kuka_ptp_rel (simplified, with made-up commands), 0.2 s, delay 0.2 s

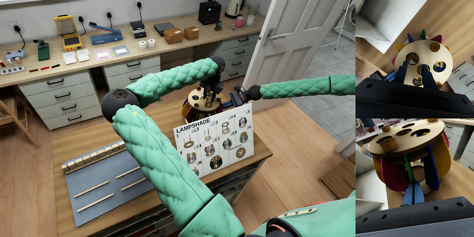R joints 91 47 -119 96 -15 25 -92, 821 -124 91, 16 85 -50, 98 -19 -1, 3. L joints 96 24 -100 94 95 -82 16, 804 -17 211, -1 1 -100, 80 61 0, 36. Torso joints 748. Base. Camera 107 410 970, 61 -22 -76, -31 -95 3

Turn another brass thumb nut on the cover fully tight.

R: GRIP(0.0)
L: PTP_REL {A1 0.39, A2 -1.25, A3 -0.66, A4 -0.73, A5 0.27, A6 0.40, A7 21.23}
